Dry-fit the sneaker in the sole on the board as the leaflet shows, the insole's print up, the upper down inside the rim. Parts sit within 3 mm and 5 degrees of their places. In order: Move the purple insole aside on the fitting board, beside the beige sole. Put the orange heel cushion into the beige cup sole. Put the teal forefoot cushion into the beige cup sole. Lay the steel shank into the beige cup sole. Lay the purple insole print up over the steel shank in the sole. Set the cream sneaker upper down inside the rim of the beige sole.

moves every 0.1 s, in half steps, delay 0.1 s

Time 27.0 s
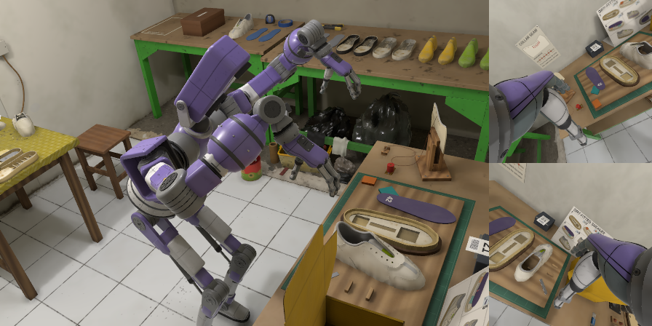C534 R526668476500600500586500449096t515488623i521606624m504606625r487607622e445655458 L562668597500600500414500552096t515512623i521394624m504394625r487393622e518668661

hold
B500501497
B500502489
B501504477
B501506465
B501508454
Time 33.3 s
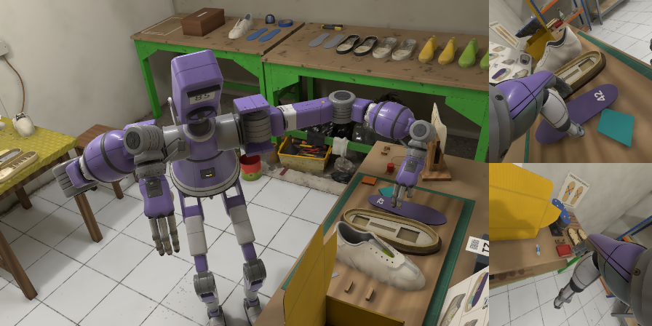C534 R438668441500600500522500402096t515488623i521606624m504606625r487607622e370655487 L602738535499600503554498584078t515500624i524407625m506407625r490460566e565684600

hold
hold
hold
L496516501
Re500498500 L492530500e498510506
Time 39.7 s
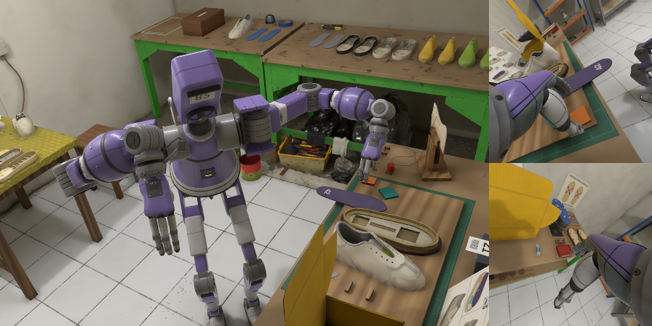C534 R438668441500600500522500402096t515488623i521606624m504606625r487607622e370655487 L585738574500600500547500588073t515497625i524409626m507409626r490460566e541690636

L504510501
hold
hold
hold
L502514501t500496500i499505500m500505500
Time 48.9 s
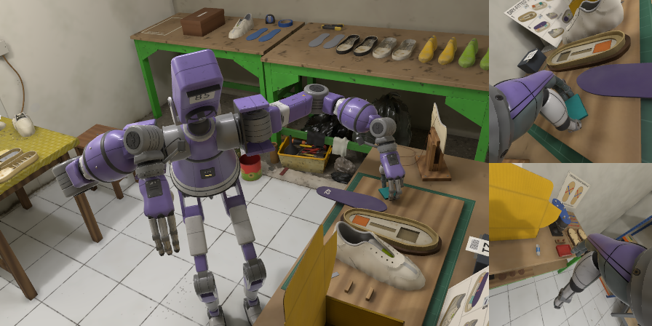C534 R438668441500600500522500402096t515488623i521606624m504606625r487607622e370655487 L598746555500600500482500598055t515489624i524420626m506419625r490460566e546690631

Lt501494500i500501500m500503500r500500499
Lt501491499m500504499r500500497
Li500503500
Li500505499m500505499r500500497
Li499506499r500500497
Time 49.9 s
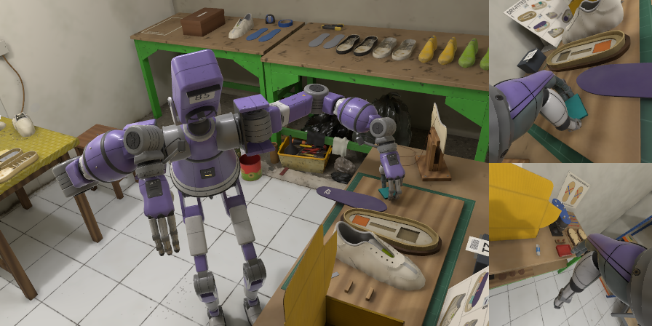C534 R438668441500600500522500402096t515488623i521606624m504606625r487607622e370655487 L598745555500600500482500598051t515486624i524421625m506421625r490459558e546689632

L501464475500490500500
L501456452500480500500t500493499r500499499
L500462419500466500500e533470466
L498474396500456500500e544474448
L499486379500450500500e554480426
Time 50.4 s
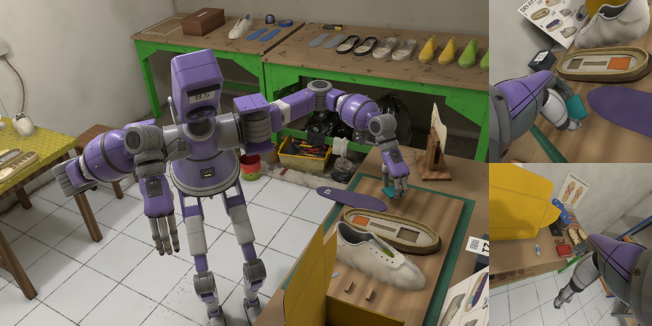C534 R438668441500600500522500402096t515488623i521606624m504606625r487607622e369655488 L598736536500600501456499590051t515486624i524421625m506421625r490458557e552683625

L500496373498446499500e556486412
L500500373498446499500e556496397
L499500377498448499500
L500502388499452498500
L500514411501462498500
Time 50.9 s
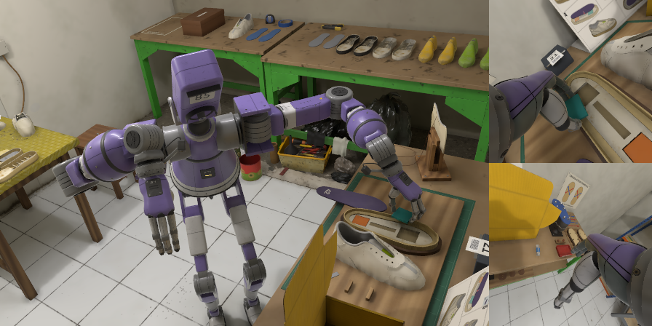C534 R438668441500600500522500402096t515488623i521606624m504606625r487607622e370655487 L598737508499600500424499565050t515486624i524421625m506421625r490458557e565682598

L500522442501476498500
L499530473501488498500
L501524490
L501512496498498499500
hold
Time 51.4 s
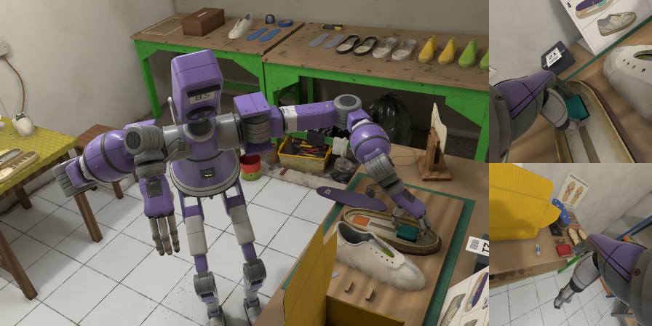C534 R438668441500600500522500402096t515488623i521606624m504606625r487607622e370655488 L599742500500600500416500555050t515486624i524421625m506421625r490458557e567683588

hold
hold
L502500501500498500500
hold
L500504500500498500500
L500506500
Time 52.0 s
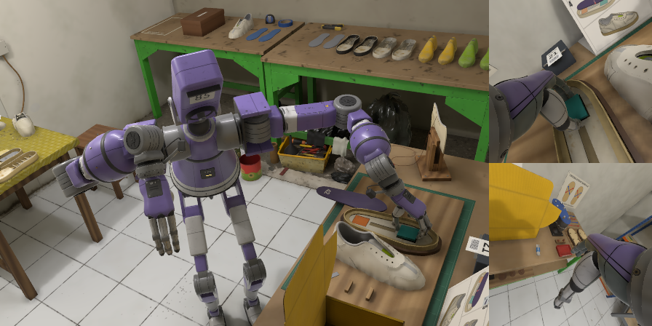C534 R438668441500600500522500402096t515488623i521606624m504606625r487607622e370655487 L599742500500600500416500554050t515486624i524421625m506421625r490458557e567683588

hold
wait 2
Lt500497500i500502500m500502500
L500498500t500499500i500501500m500501500
Lt500501500i500499500m500499500
L500496500t500501500i500498500m500498500
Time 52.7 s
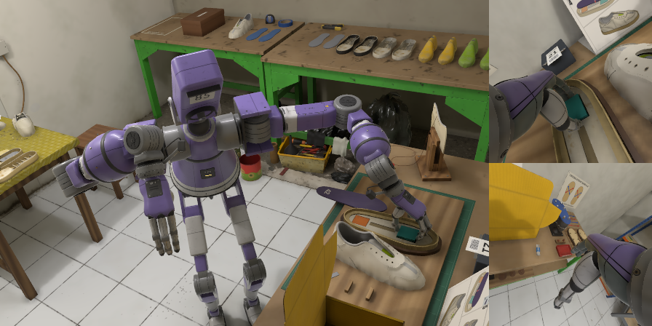C534 R438668441500600500522500402096t515488623i521606624m504606625r487607622e370655487 L599742500500600500416500554052t515487624i524420625m506420625r490458557e567683588

L500490500t500502500i500497500m500497500
L500484500t500503500i500497500m500497500
L500478500t500503500i500497500m500497500r500500501
L500478500r500501504
L500486500r500501505
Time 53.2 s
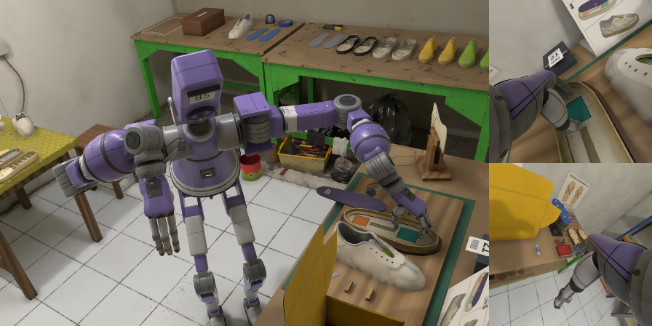C534 R438668441500600500522500402096t515488623i521606624m504606625r487607622e370655487 L599739500500600499416500554059t515490624i524416625m507416625r490458558e567682588

Lr500501506
Lr500501505
hold
L500502500t500501500i499499500m500499500
L500506500
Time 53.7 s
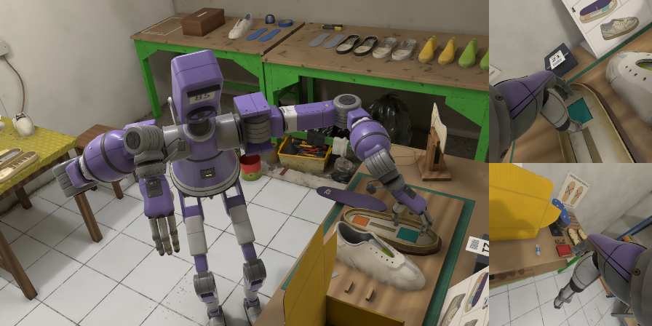C534 R438668441500600500522500402096t515488623i521606624m504606625r487607622e370655487 L599738500500600500416500554061t515491624i524415625m507415625r490460566e567682588

L500514500i500499500
L500520500
L499522502
L499516502
L500510500
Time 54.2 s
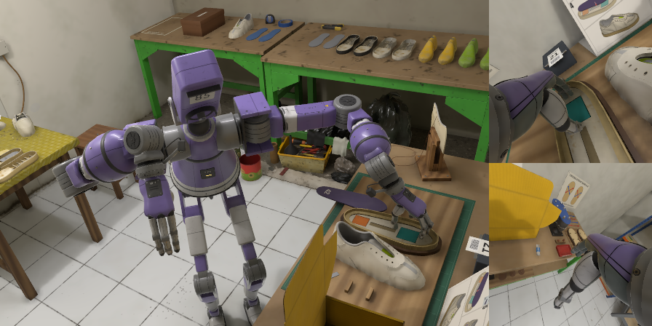C534 R438668441500600500522500402096t515488623i521606624m504606625r487607622e370655487 L599742500500600500416500554062t515492624i524415625m507415625r490460566e567683588

hold
L500504500
L500502500
hold
hold
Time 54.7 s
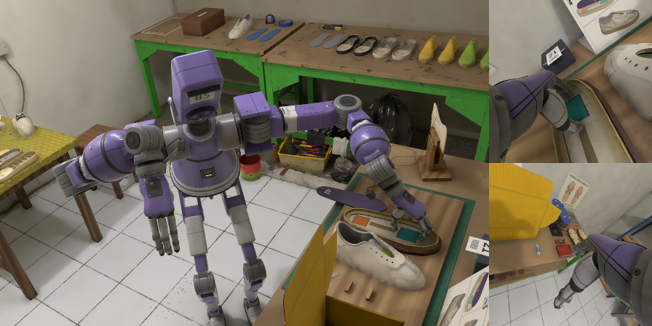C534 R438668441500600500522500402096t515488623i521606624m504606625r487607622e370655487 L599743500500600500416500554062t515491624i524415625m507415625r490460566e567683588

Lt500499500m500501500
Lt501495500i500503500m500502500r500500499
Lt501493500m500503500r500500497
Li500504500m500503500
Lt500495500i500504500m500504500r500500497
Lt500496500i500504500m500504500r500500497
hold
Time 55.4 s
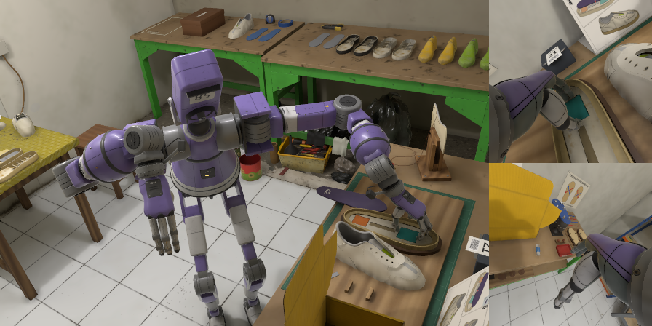C534 R438668441500600500522500402096t515488623i521606624m504606625r487607622e370655487 L599743500500600500416500554049t516484624i524420625m507420625r490460562e567683588

Lt499504500i500499500m500499500r500500505
Lt499506500
hold
Lt500502500
Lt500504500i500495500m500496500
L500498500
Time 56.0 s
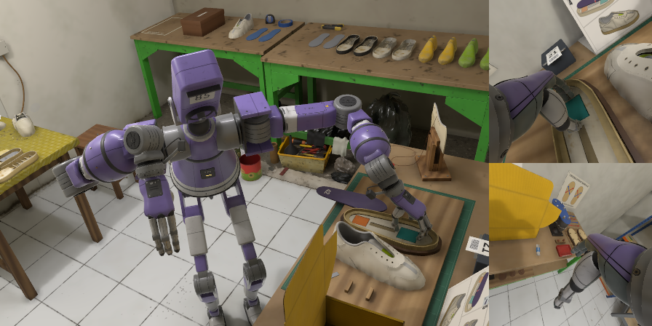C534 R438668441500600500522500402096t515488623i521606624m504606625r487607622e370655487 L599743500500600500416500554056t515489624i524418625m507418625r490460566e567683588

Lm500496500
L500496500
L500494500
L500488500
L500482500
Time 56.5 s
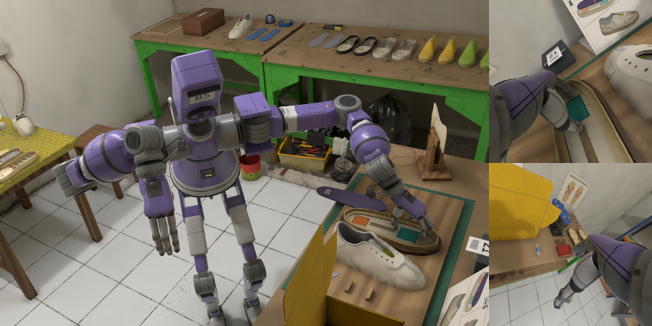C534 R438668441500600500522500402096t515488623i521606624m504606625r487607622e370655487 L599741500500600500416500554062t515492624i524415625m507414625r490460566e567683588

L500478500
L500482500
L500490500
hold
hold
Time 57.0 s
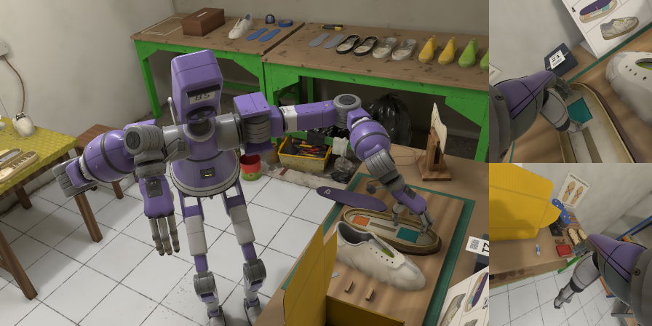C534 R438668441500600500522500402096t515488623i521606624m504606625r487607622e370655487 L599738500500600500416500554062t515492624i524415625m507414625r490460566e567682588

hold
Li499499500m500501500
Lt501505501i498494501m499511498
Lt500512500i495486500m498533479
Lt500517499i494483499m499538461
Lt500515498i494487498m501526457
Lm501509472
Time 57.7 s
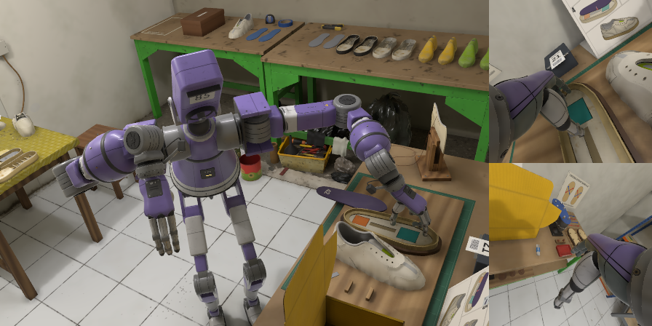C534 R438668441500600500522500402096t515488623i521606624m504606625r487607622e370655487 L599738500500600500416500554067t515507624i518398625m505452594r490460566e567682588

hold
Lm500500496
hold
L498488499t500495501i499505501
L496466499t500490501i499511501
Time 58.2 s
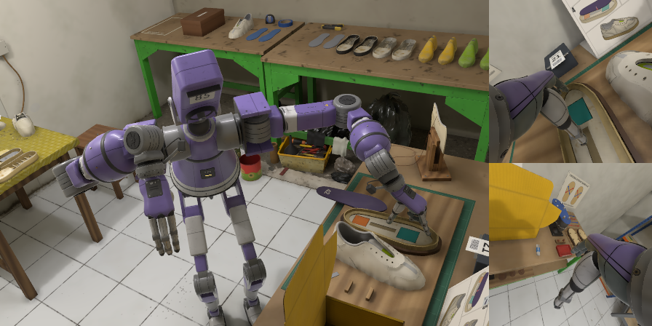C534 R438668441500600500522500402096t515488623i521606624m504606625r487607622e370655487 L599738500500600500416500554071t515512623i516396624m506456575r490460566e567682588

L480442490500504500500t500488501i500512500
L456424477502512501500t500489499
L427418463502520501500t500489493i500508490
L405424453500526500500t500488486i500511483
L392446447500528500500t501489484i501510484
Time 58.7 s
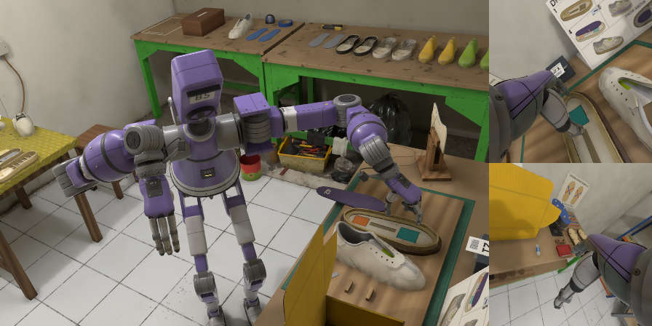C534 R438668441500600500522500402096t515488623i521606624m504606625r487607622e370655487 L588721494500600500421500562042t515493621i515416620m506456575r490460566e568681584

Re500500500 L387472443500530500500t501491489i501509492e502488449
L385500443502532501500t501488495i501510498e499488444
L389520444500530500500t501490498i501505499e498494441
L385546443499530502500t501497499i501505499e495504436
L389570444499530502500t500501500i500504500e492512433
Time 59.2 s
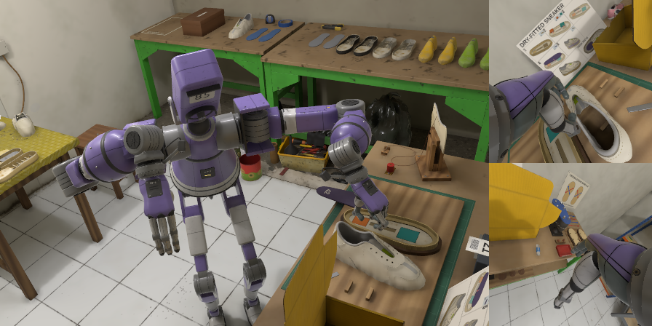C534 R438668441500600500522500402096t515488623i521606624m504606625r487607622e370655487 L558718480501600500441500581018t517476607i517429607m506456575r490460566e568679569

L392590447500530500500t499501500e488518430
L401598452500526500500t500498500i500502500
L421588463499522502500t500496500i500501500
L452566478499514502500t500498499i500503499m500500499r500500499
L478542490t500499500i500501500m501500500
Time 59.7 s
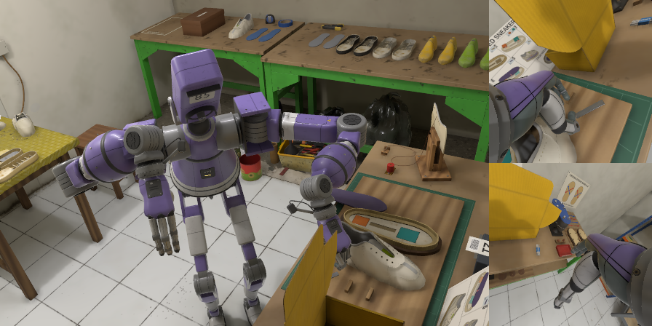C534 R438668441500600500522500402096t515488623i521606624m504606625r487607622e370655487 L533741467500600501462499592014t517474606i517433608m506456574r490460566e564685554

L493520496i500502500
Lt500497499i500503499m500500498r500500498
Lt501499500i500499500m499500500r500500501
Lm500500501r500500501
hold
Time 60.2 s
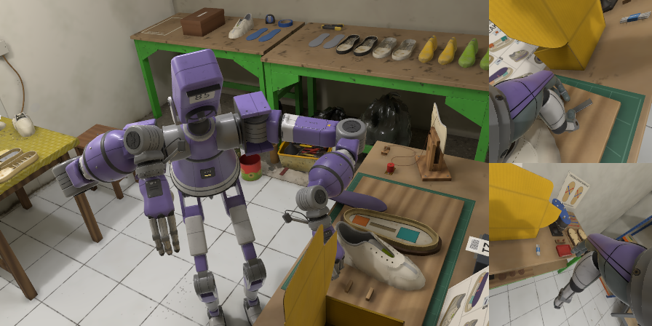C534 R438668441500600500522500402096t515488623i521606624m504606625r487607622e370655487 L532744467500600500462500593013t518473606i517434608m506456574r490460566e564686553

hold
L502516499
L502530499
L500534500
L500530500
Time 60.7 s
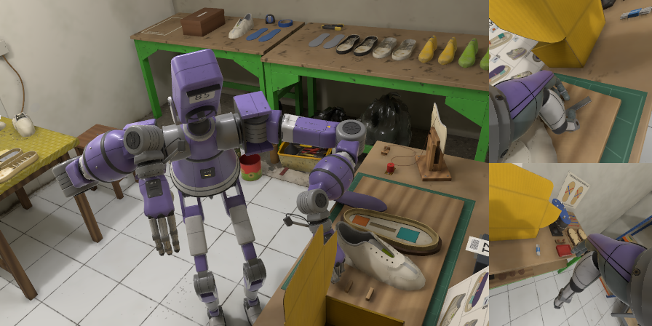C534 R438668441500600500522500402096t515488623i521606624m504606625r487607622e370655487 L532749467500600500462500593013t518473606i517433608m507456575r490460566e564688552

L500522500
hold
L500504500
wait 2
Lt500495500i501504501
Li500504501
Li500504501
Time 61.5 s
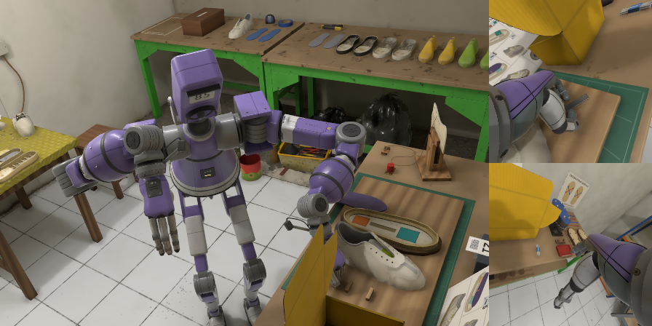C534 R438668441500600500522500402096t515488623i521606624m504606625r487607622e370655487 L532751466500600500462500593010t518471606i518435607m507456575r490460566e564689552

Lt500498500i500505500
hold
Lt500498500i501505500
Lt500498500i501505500
Lt500497500
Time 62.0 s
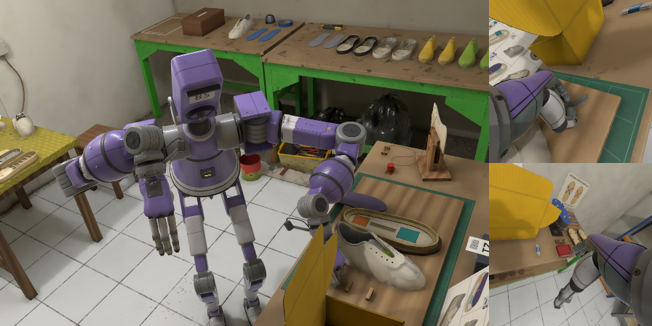C534 R438668441500600500522500402096t515488623i521606624m504606625r487607622e370655487 L532751466500600500462500593003t518466606i519441608m507456575r490460566e564689552

Lt500497500i500505500
Lt500500499i500501499m500500499
Lt500498498i500504498m500500497r500500498
Lt501497497i501504497r500500497
Lt500496498i501505498m500500497r500500497
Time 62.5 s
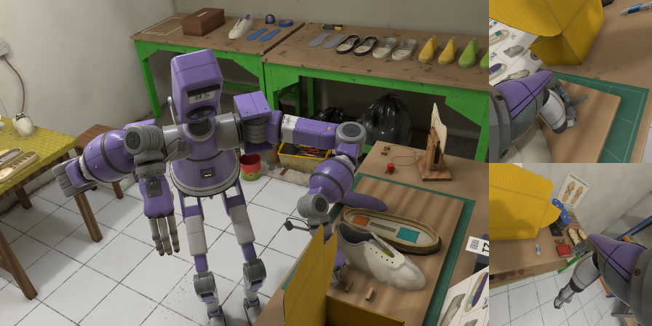C534 R438668441500600500522500402096t515488623i521606624m504606625r487607622e370655487 L532751466500600500462500593002t518466606i518442607m507456573r490460565e564689552

Lm500500497r500500497
Lm500500497r500500497
Lm500500497r500500497
Lm500500497r500500497
L499498502
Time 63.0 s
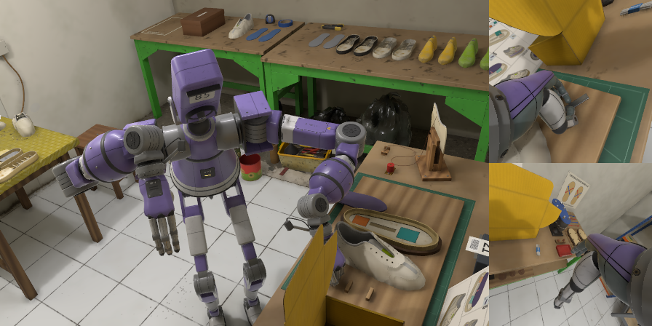C534 R438668441500600500522500402096t515488623i521606624m504606625r487607622e370655487 L532751466500600500462500593002t518466606i519442607m507456568r490460560e564689552

L499488502m500500497r500499497
L499468502
L500448500t500495498m500500497e503476503
L496430513500504500500m500499498r500499499e508468517
L493422540500510500500
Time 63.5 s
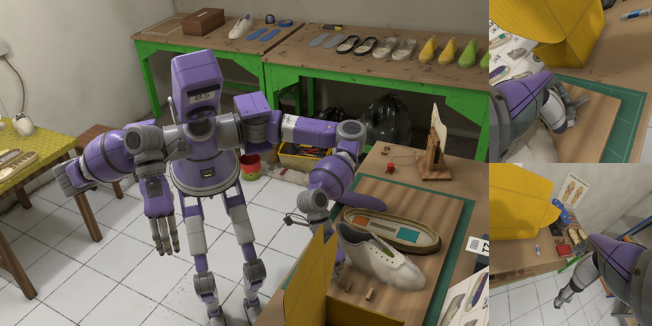C534 R438668441500600500522500402096t515488623i521606624m504606625r487607622e370655487 L532743467500600500462500593002t518466606i519442608m507456564r490459557e564685554

L491418576500518500500
L490426611500526500500r499499499
L495440629500534500500
L506460628502536501500
L520476614502538501500
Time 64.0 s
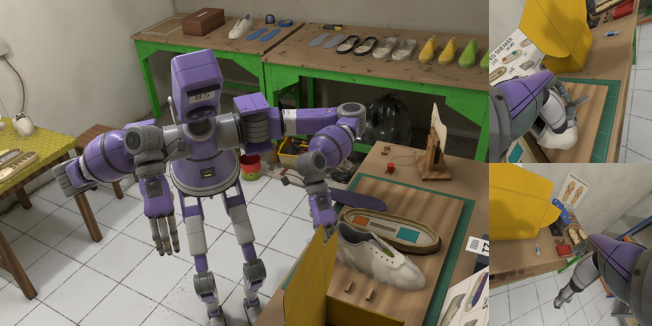C534 R438668441500600500522500402096t515488623i521606624m504606625r487607622e370655487 L531724494501600499486501599003t518466607i519442608m507455563r489457555e568681583

L533492597502538501500e478506637
L551500579504538501500e471512617
L565500564503538503500e468512591
L581502546501538502500e476510562
L592508526500538500500
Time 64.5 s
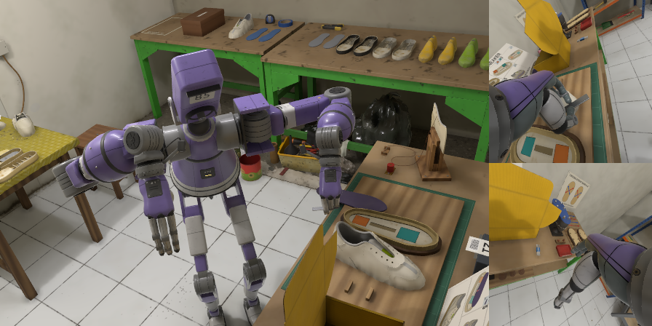C534 R438668441500600500522500402096t515488623i521606624m504606625r487607622e370655487 L544723514500600500520500598003t518466607i519442608m507455563r489457555e561683610

L610526508500538500500
L621554492500538500500
L626576479500536500500
L620588471501530498500
L595584473501522496500
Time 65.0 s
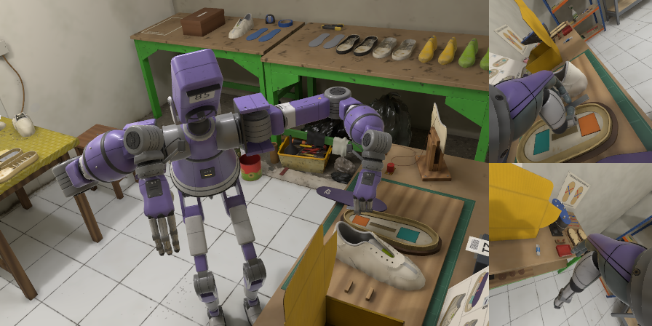C534 R438668441500600500522500402096t515488623i521606624m504606625r487607622e370655487 L572735512499600500548501588003t518466607i519442608m507455563r489457555e565683599

L557564481499514496500
L526538491
L509520498
hold
hold
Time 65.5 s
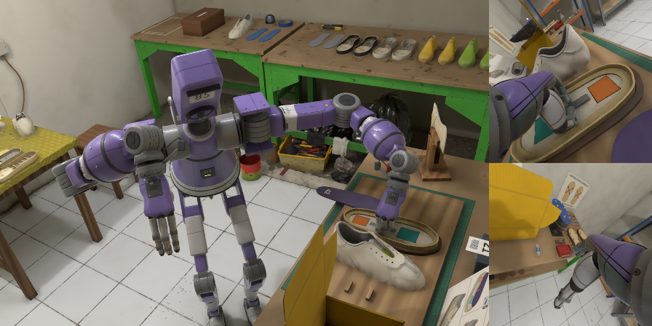C534 R438668441500600500522500402096t515488623i521606624m504606625r487607622e370655487 L583747509500600500555500583002t518466606i519442608m507455563r489457555e567683591

hold
Lt500496498m500500501r501500502
hold
hold
Lt499496498m500500502r500501501
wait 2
L500500500500502500500
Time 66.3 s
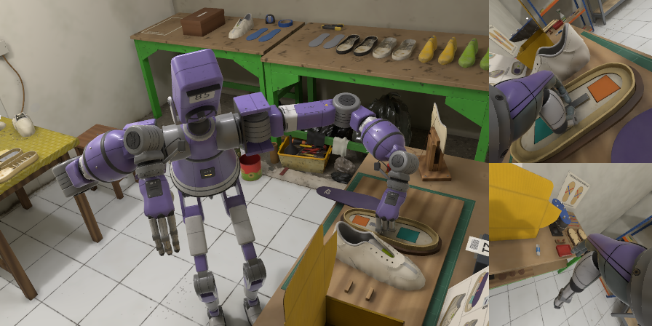C534 R438668441500600500522500402096t515488623i521606624m504606625r487607622e370655487 L583747509500600500555500583002t518466606i519442608m507455565r490458558e567683591

L499500502500504500500
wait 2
Lt500495498m500500499r500499499
hold
Lt500496498i501504498m500500499
Lt500499499i500501499r500501500
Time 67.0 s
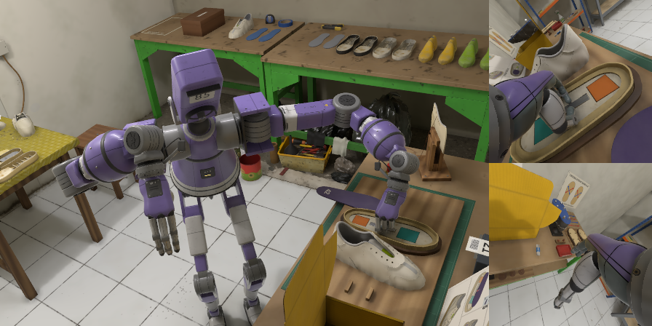C534 R438668441500600500522500402096t515488623i521606624m504606625r487607622e370655487 L583747509500600500557500583003t518466607i519442608m507455565r490457557e567683591

Lt500501500i500499500m500500501r500501501
L502498501t500502500i500498500
Lt500503500i500498500
L500498500t500503500i499495500m500501502r500501502
Lt500501500i499496500m500501505r500501505
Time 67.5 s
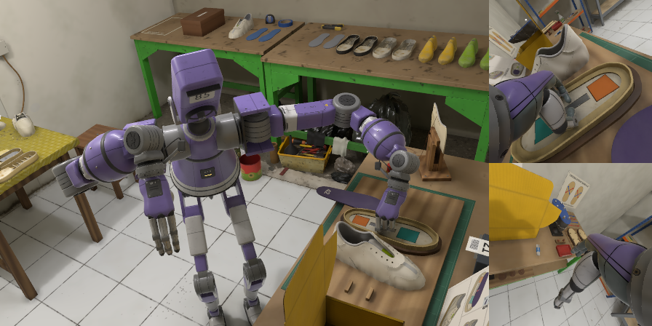C534 R438668441500600500522500402096t515488623i521606624m504606625r487607622e370655487 L583747509500600500557500583007t517469606i518439608m507456566r490458558e567683591

Lm500500506r500501506
Lm500500506r500501505
Lr500500503
Lr500500502
hold
Lm499500501
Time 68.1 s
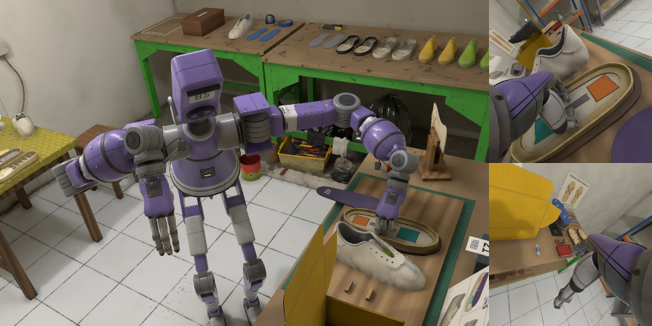C534 R438668441500600500522500402096t515488623i521606624m504606625r487607622e370655487 L583747509500600500557500583008t518469606i518437608m507456574r490460566e567683591

L500496500
L499476502
L495454509
L483450532
L471460560e482506572
Re502504499 L456476589501498502500e469514597
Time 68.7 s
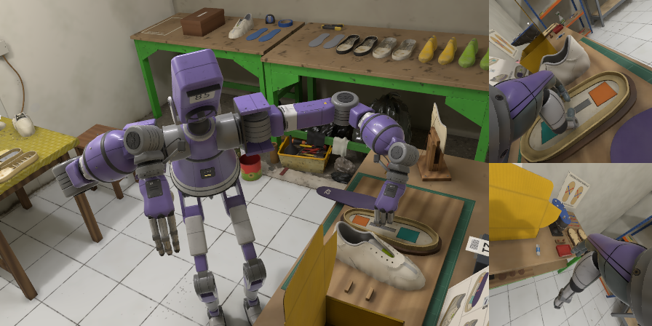C534 R438668441500600500522500402096t515488623i521606624m504606625r487607622e370655487 L580739514501600500556500583008t518469606i518436608m506456574r490460566e565683600

L447490608e455516614
L441498614499498502500e441512614
L439502620500498500500e429508613
L444502611e424506601
L449504600501498502500e424504587
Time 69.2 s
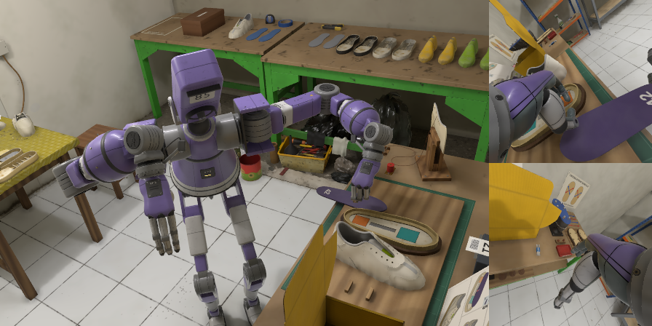C534 R438668441500600500522500402096t515488623i521606624m504606625r487607622e370655487 L565737545501600499555500584008t518469606i518436608m506456574r490460566e549686629

L464512571
L480520542
L493518519
L498510506
hold
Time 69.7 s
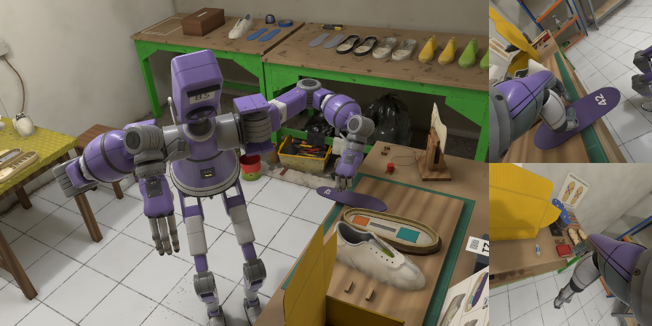C534 R438668441500600500522500402096t515488623i521606624m504606625r487607622e370656487 L560740555500600500554500584008t518469606i518436608m506456574r490460566e540686637

L500502500
hold
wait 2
Lt500503504i499496506m500500504
Lt500514514i498483515m499496521
Lt502530518i502469517m499474543
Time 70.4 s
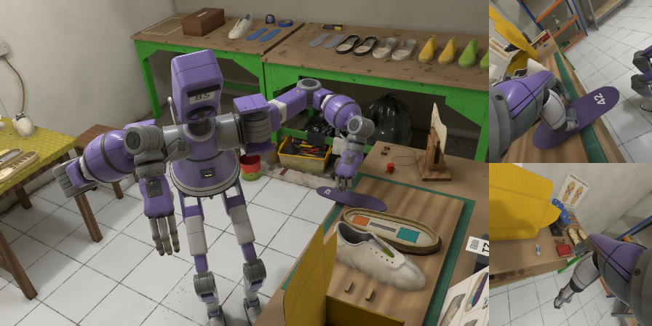C534 R438668441500600500522500402096t515488623i521606624m504606625r487607622e370656487 L560740555500600500554500584024t518478617i516424620m505456589r490460566e540686637

Lt500533512i503466508m499448544
Lt498528503i506479501m501448527
Lt497514498i505491499m501463507
Lt498506498i504497499m501483500
hold
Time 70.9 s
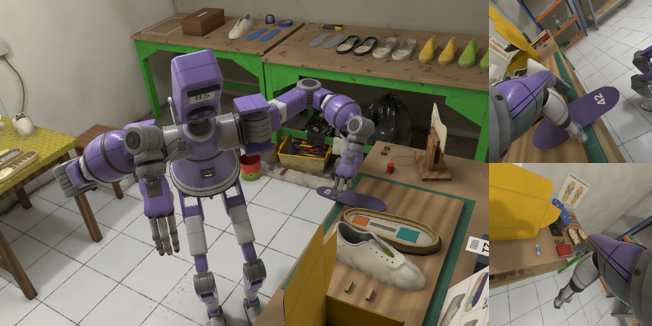C534 R438668441500600500522500402096t515488623i521606624m504606625r487607622e370656487 L560740555500600500554500584096t516511623i523397625m506395626r490460566e540686637

hold
hold
hold
L500514500t499490502i500502500m500504500
L499528502t500489502i500507500m500510500
L499534502t500491501i500506499m500511500
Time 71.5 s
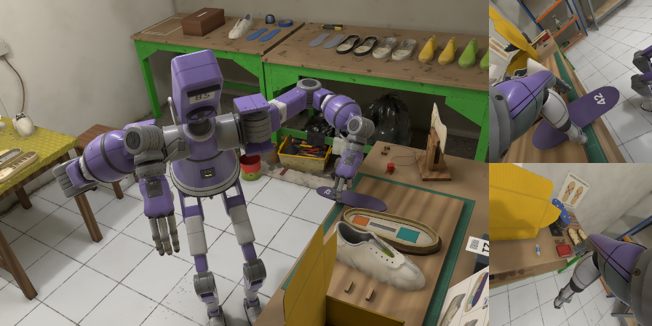C534 R438668441500600500522500402096t515488623i521606624m504606625r487607622e370656487 L559742555500600500554500584093t515507624i523402627m506397625r490460566e540687637

L500532500t500495501i500497499m501500500
L500520500t500499500i500496499m501501500
L500510500i500499500
L500504500t500496500i500505500m500504500r500500499
Lt500500499i500501500m500501500r500500501
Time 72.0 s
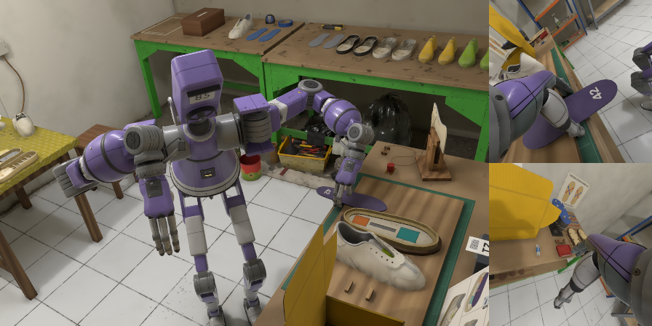C534 R438668441500600500522500402096t515488623i521606624m504606625r487607622e370656487 L559748555500600500554500584081t515499625i523404626m507404626r490460566e541687637

Lt500501500i500499500
Lt500496500i500501500m500503500r500500499
Lt500497500i500502500m500502500r500500499
Lt500496500i500503500m500505500r500501500
Lt500496500i500503500m500505500r500500501
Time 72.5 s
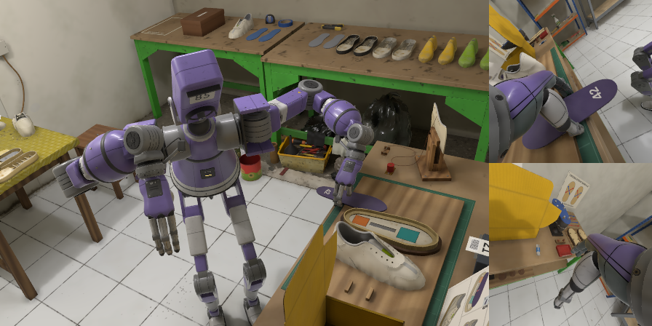C534 R438668441500600500522500402096t515488623i521606624m504606625r487607622e370656487 L560748555500600500554500584073t515496625i523406626m507408626r490460566e541687637

Lt500496500i500503500m500505500
Lt500496500i500503500m500505500
Lt500501500i500503500m500505500
Li500503500m500500499
Li500503500m500499500
Li500503500
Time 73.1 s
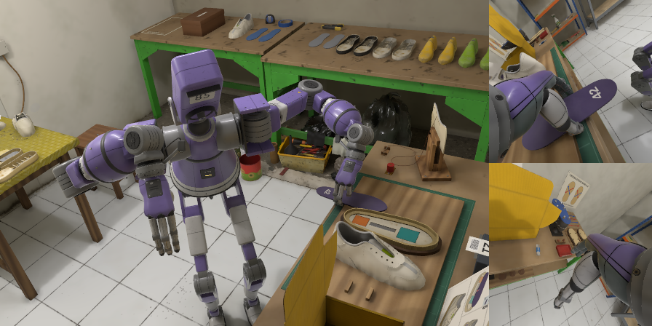C534 R438668441500600500522500402096t515488623i521606624m504606625r487607622e370656487 L560748555500600500554500584068t515495625i523413626m507411626r490460566e541687637

Li500503500
Li500503500
Li500503500
Lt500498500i500499500m500501500
Lt500493500i500501500m500503499r500500499
Lt500489500i500504500m500505499r500500497
Lt500489500i500505500m500505500
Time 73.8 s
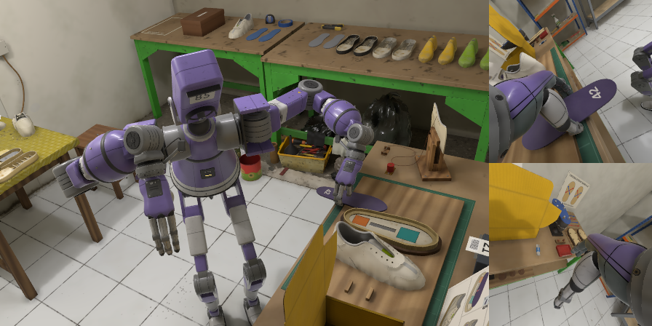C534 R438668441500600500522500402096t515488623i521606624m504606625r487607622e370656487 L560748555500600500554500584065t515493625i523414626m507412625r490460565e541687637

Lt500489500i500507500m500506500r500500497
Lr500500497
Lm499506499r500500497
Lr500500497
hold
